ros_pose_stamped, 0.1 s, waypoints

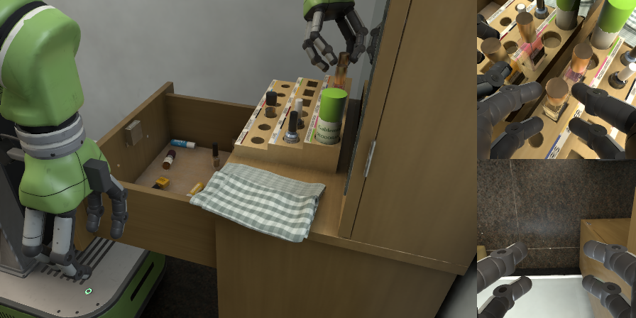R 451 -362 207, 0 0 -100, 0 100 0, 50, tips 18 -33 147, 18 33 147, -18 33 147, -18 -33 147. L 697 109 308, 35 -54 -76, -84 -54 0, 25, tips 19 20 147, 18 -21 147, -18 -20 147, -18 20 146. Base. Camera 725 -613 564, -24 78 -57, 95 30 1
right_pose: {position: {x: 0.4515, y: -0.3623, z: 0.2069}, orientation: {x: 0.000, y: -1.000, z: 0.001, w: 0.002}}
right_gripper: {position: 0.0499}
right_thumb: {thumb_x: 0.0184, thumb_y: -0.0332, thumb_z: 0.1466}
right_index: {index_x: 0.0184, index_y: 0.0327, index_z: 0.1468}
right_middle: {middle_x: -0.0184, middle_y: 0.0327, middle_z: 0.1468}
right_ring: {ring_x: -0.0184, ring_y: -0.0327, ring_z: 0.1468}
left_pose: {position: {x: 0.6967, y: 0.1086, z: 0.3080}, orientation: {x: 0.824, y: -0.451, z: 0.301, w: 0.165}}
left_gripper: {position: 0.0250}
left_thumb: {thumb_x: 0.0189, thumb_y: 0.0204, thumb_z: 0.1470}
left_index: {index_x: 0.0184, index_y: -0.0206, index_z: 0.1470}
left_middle: {middle_x: -0.0184, middle_y: -0.0202, middle_z: 0.1465}
left_ring: {ring_x: -0.0184, ring_y: 0.0202, ring_z: 0.1463}
base: {forward: 0.0000, left: 0.0000, turn_left: 0.000}

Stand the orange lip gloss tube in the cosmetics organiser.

right_pose: {position: {x: 0.4517, y: -0.3632, z: 0.2065}, orientation: {x: 0.000, y: -1.000, z: 0.000, w: 0.000}}
right_gripper: {position: 0.0503}
right_thumb: {thumb_x: 0.0184, thumb_y: -0.0339, thumb_z: 0.1462}
right_index: {index_x: 0.0184, index_y: 0.0331, index_z: 0.1469}
right_middle: {middle_x: -0.0184, middle_y: 0.0331, middle_z: 0.1469}
right_ring: {ring_x: -0.0184, ring_y: -0.0330, ring_z: 0.1469}
left_pose: {position: {x: 0.6929, y: 0.1142, z: 0.3161}, orientation: {x: 0.826, y: -0.450, z: 0.298, w: 0.162}}
left_gripper: {position: 0.0247}
left_thumb: {thumb_x: 0.0189, thumb_y: 0.0204, thumb_z: 0.1471}
left_index: {index_x: 0.0184, index_y: -0.0202, index_z: 0.1471}
left_middle: {middle_x: -0.0184, middle_y: -0.0192, middle_z: 0.1460}
left_ring: {ring_x: -0.0184, ring_y: 0.0196, ring_z: 0.1461}
base: {forward: -0.0002, left: 0.0001, turn_left: 0.000}
